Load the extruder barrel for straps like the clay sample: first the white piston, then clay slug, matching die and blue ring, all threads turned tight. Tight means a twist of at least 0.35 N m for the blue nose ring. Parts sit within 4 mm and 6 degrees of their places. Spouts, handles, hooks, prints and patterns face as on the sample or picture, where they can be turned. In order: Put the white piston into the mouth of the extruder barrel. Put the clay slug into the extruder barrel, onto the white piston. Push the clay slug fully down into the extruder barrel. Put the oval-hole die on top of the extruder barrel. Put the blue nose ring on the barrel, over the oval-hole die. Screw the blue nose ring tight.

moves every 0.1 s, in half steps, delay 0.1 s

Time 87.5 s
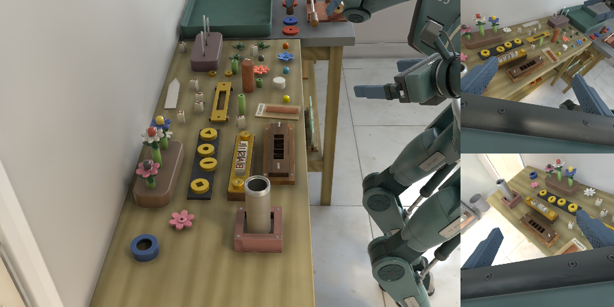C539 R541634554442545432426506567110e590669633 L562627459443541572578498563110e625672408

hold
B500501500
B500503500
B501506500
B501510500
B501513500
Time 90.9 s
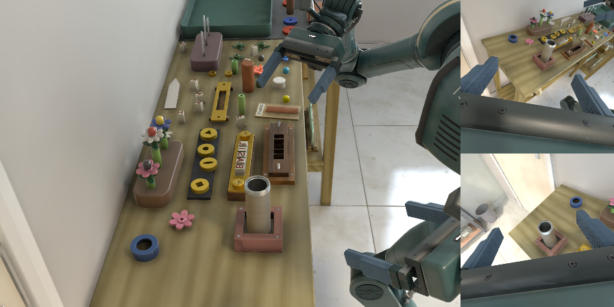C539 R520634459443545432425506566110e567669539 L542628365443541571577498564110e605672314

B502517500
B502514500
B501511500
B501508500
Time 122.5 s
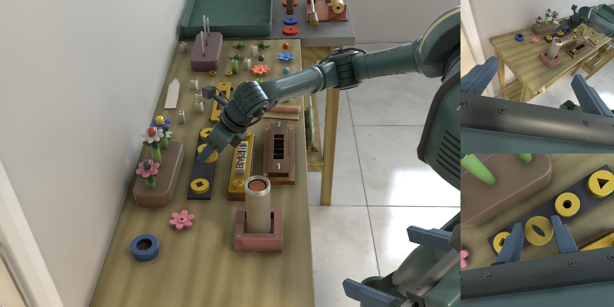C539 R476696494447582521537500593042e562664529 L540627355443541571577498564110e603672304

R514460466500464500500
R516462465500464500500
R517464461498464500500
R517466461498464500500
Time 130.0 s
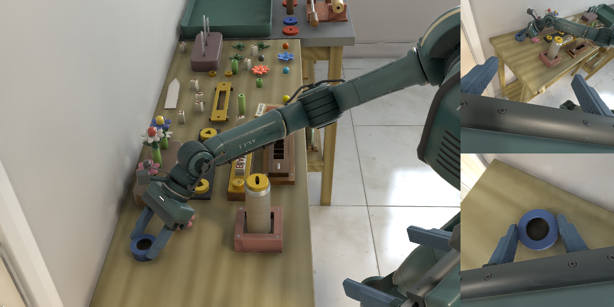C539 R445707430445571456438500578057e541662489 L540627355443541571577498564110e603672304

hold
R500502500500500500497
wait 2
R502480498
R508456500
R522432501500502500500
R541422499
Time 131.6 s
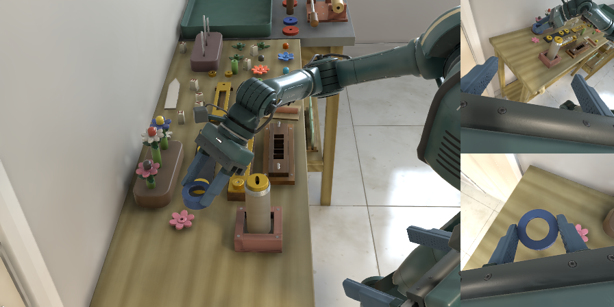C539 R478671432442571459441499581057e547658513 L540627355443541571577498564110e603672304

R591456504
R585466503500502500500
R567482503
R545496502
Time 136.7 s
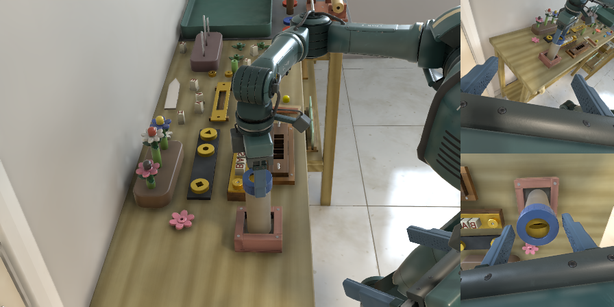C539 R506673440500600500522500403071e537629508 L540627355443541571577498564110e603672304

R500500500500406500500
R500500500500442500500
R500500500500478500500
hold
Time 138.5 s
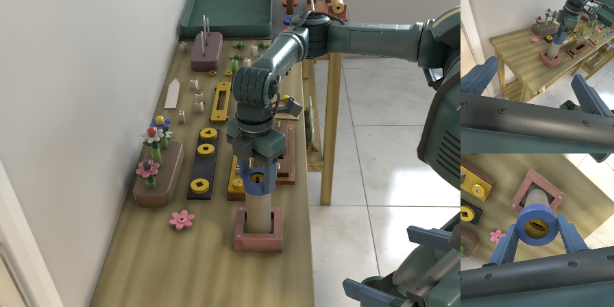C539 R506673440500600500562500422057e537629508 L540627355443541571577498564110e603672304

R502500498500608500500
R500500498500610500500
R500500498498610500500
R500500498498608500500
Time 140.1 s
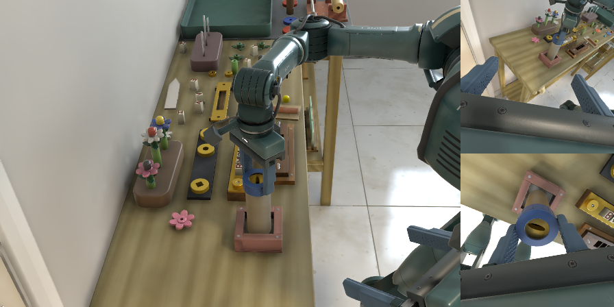C539 R506674440500600500450500586057e537631507 L540627355443541571577498564110e603672304

R498500498500610500500e501482504
R498500500500610500500
R498500500498610502500
R500502500498610502500
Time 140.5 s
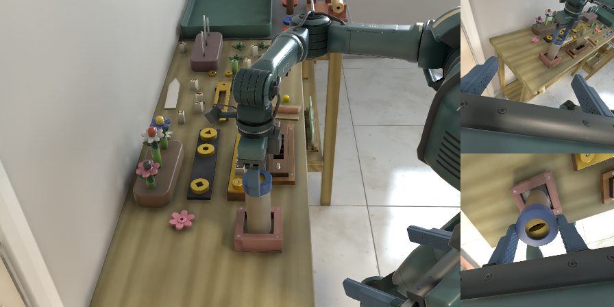C539 R506674440500600501529499596057e537629507 L540627355443541571577498564110e603672304

R498500500500610500500
R498500500500610500500
R498500500500610502500
R500500500500610502500
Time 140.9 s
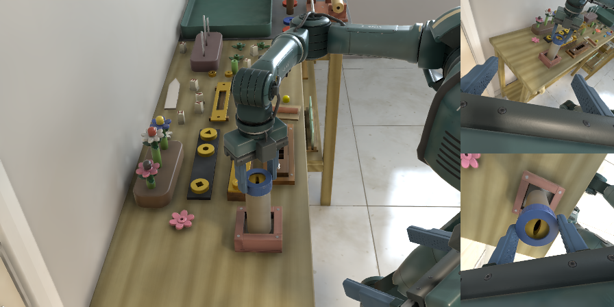C539 R506674440500600500590500544057e537629507 L540627355443541571577498564110e603672304

R500500500500602500500
R500500500500564500500
R500500500500524500500
hold
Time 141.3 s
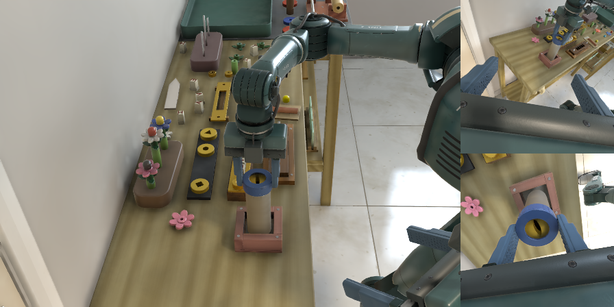C539 R506674440500600500599500486057e537630507 L540627355443541571577498564110e603672304

hold
R500500500500494502510
R500500500500482500508
R500500500500446500500
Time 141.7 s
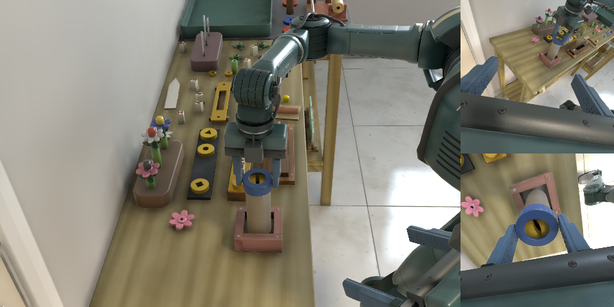C539 R506674440500600500599500489064e537630508 L540627355443541571577498564110e603672304

R500500500500410500500
R500500500500394500500
R500500500500390500500
R500500500500390500500
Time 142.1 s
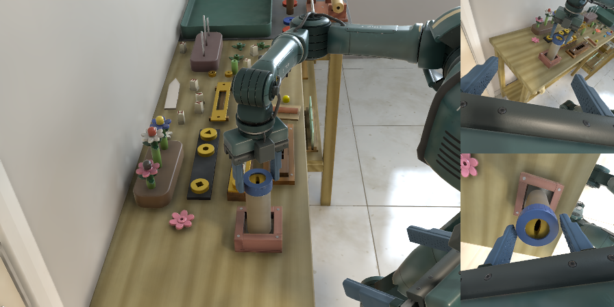C539 R506674440500600500586500552065e537629508 L540627355443541571577498564110e603672304

R500500500500390500500
R500500500500390500500
R500500500500390500500
R500500500500390500500
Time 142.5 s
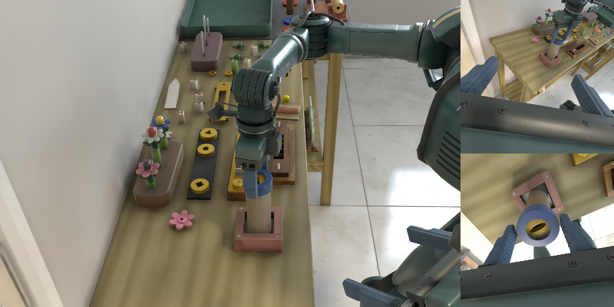C539 R506674439500600500520500598065e537629508 L540627355443541571577498564110e603672304

R500500500500390500500
R500500500500390500500
R500500500500390500500
R500500500500390500500
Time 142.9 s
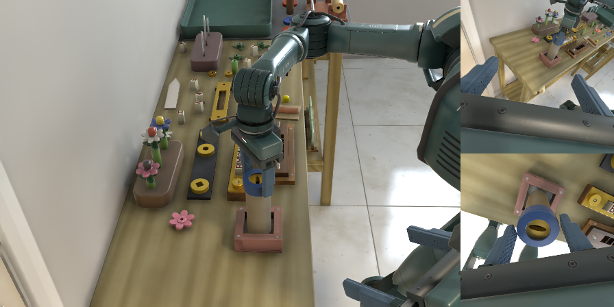C539 R506674439500600500441500581065e537629508 L540627355443541571577498564110e603672304

R500500500500390500500
R500500500500390500500
R500500500500390500500
R500500500500390500500
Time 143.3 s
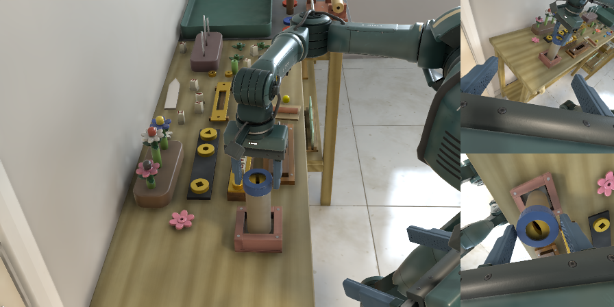C539 R506674439500600500401500512065e537628508 L540627355443541571577498564110e603672304

R500500500500390500500
R500500500500390500500
R500500500500390500500
R500500500500388500500
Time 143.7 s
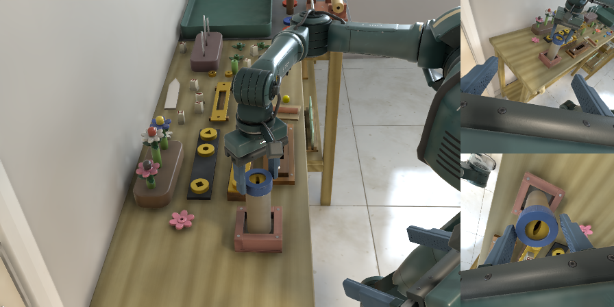C539 R506674439500600500424500435065e537628508 L540627355443541571577498564110e603672304

R500500500500390500500
R500500500500390500500
R500500500500390500500
R498500500500390500500
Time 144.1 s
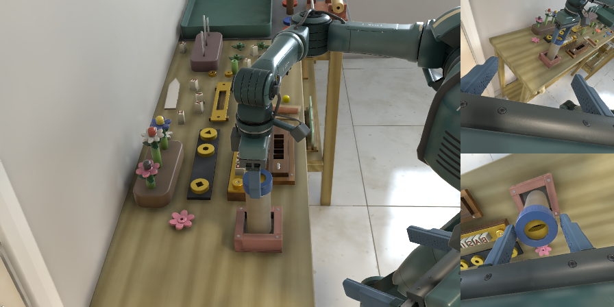C539 R506674439500600500497500400065e537628508 L540627355443541571577498564110e603672304

R498500500500390500500
R500500500502390500500
R500500500502396500490
R500500500500432500500
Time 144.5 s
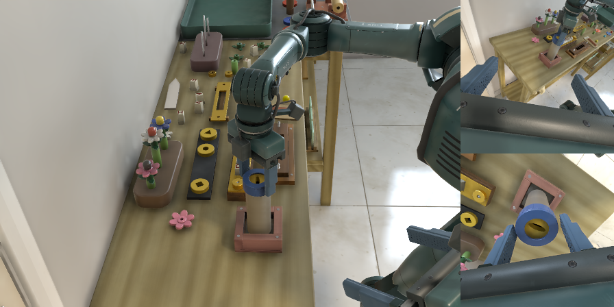C539 R506674440500600500571500429065e537628508 L540627355443541571577498564110e603672304

R500500500500470500500
R500500500500492500497
hold
hold
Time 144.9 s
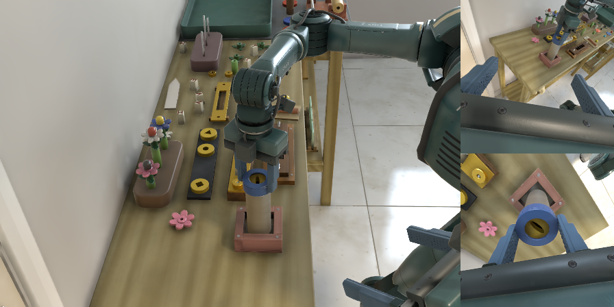C539 R506674439500600500585500447057e537628508 L540627355443541571577498564110e603672304

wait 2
R500500500500546500500
R500500500500592500500
R502500500500610500500
R502500500500612500500
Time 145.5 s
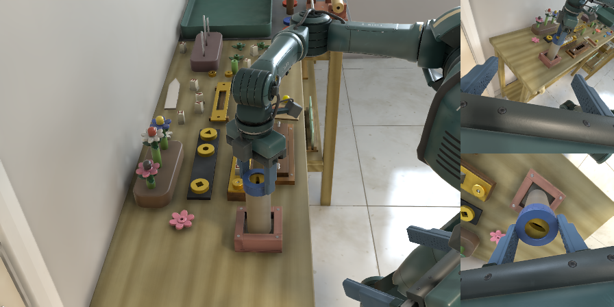C539 R506674440500600500563500422057e537628508 L540628355443541571577498564110e603672304

R500500500500612500500
R500500498498612500500
R500500498500612500500
R500500498500612500500
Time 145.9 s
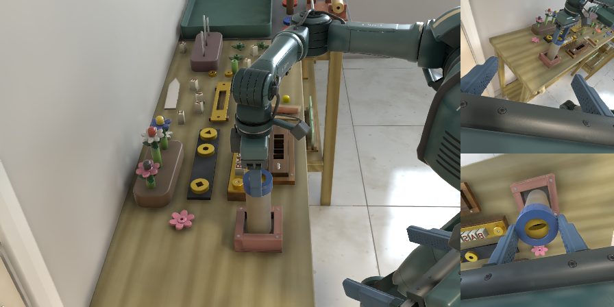C539 R506674440500600500484500401057e537628508 L540627355443541571577498564110e603672304

R500500498500612502500
R500500498498610502500
R500500498498610502500
R500500498498612502500
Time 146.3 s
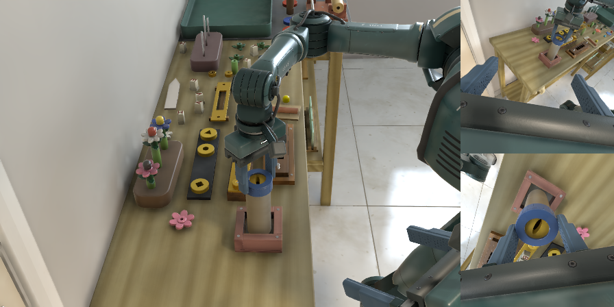C539 R506674440500600501416501446057e537628508 L540627355443541571577498564110e603672304

R500500498500612502500
R498500498500610502500
R498500498498612502500
R498502498498612502500
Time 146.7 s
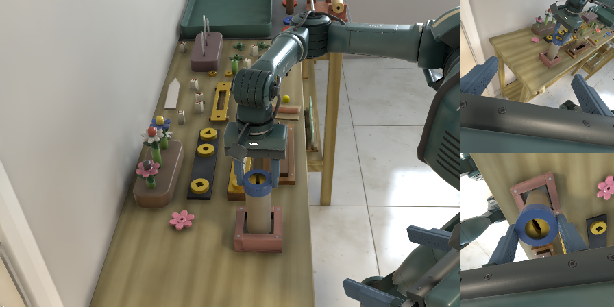C539 R506674440500600501403500526057e537629507 L540627355443541571577498564110e603672304

R498502500500612502500
R498502500500612500500
R498502500500612500500
R500502500500610500500
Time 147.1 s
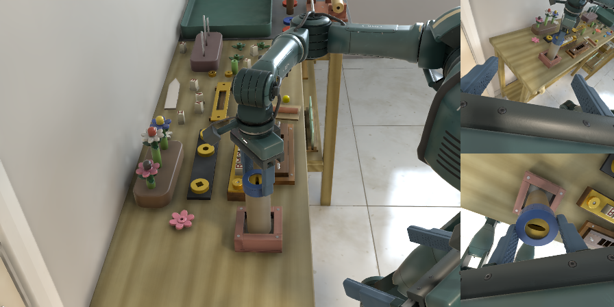C539 R506674440500600500455500589057e537629508 L540627355443541571577498564110e603672304

R500502500500610502500
R500502500500612500500
R498502500500612500500
R498500500500612500500
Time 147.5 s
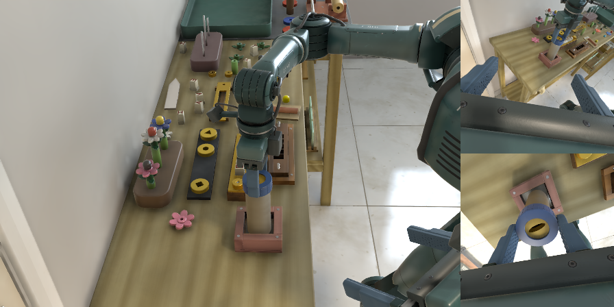C539 R506674440500600500535500594057e537630508 L540627355443541571577498564110e603672304

R498502500500612500500
R500502500500612500500
R500502500500612500500
R500500500500604500500
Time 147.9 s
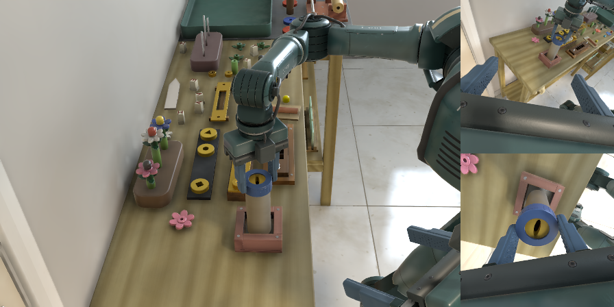C539 R506674439500600500593500537057e537630507 L540627355443541571577498564110e603672304

R500500500500564500500
R500500500500524500500
hold
hold
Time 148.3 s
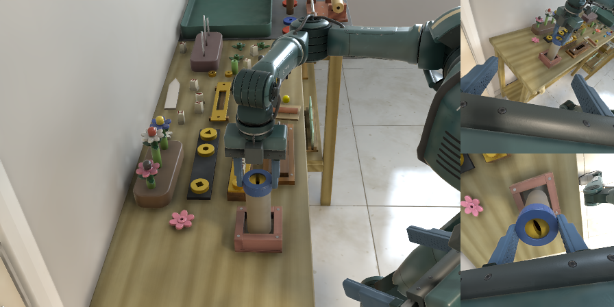C539 R506674439500600500599500487057e537631507 L540627355443541571577498564110e603672304

R500500500500494500508
R500500500500482500500
R500500500500446500500
R500500500500410500500
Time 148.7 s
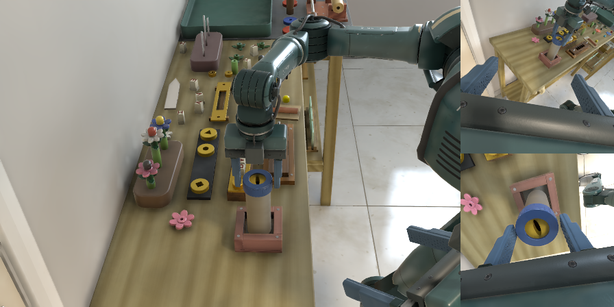C539 R506674439500600500600500493065e537631507 L540627355443541571577498564110e603672304

R500500500500392500500
R500500500500390500500
R500500500500390500500
R500500500500390500500
